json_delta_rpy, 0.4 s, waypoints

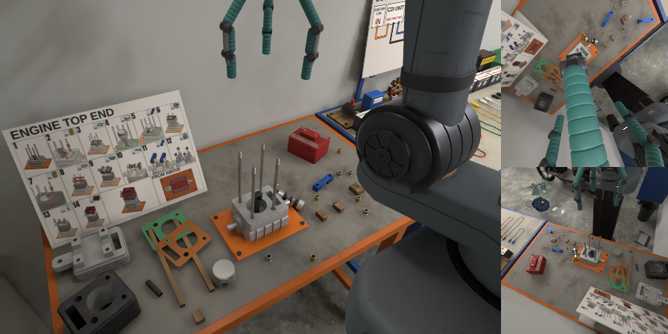R 494 76 447, 0 0 -100, 0 -100 0, 128. Base. Camera 35 384 684, 65 -39 -65, -50 -86 2

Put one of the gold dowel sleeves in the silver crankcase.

{"arm": {"position": {"x": 5.8, "y": -6.2, "z": -100.3}, "rotation": {"roll": 0.0, "pitch": 0.0, "yaw": -0.5}}, "base": {"forward": 0.0, "left": 0.1, "turn_left": 0.0}}
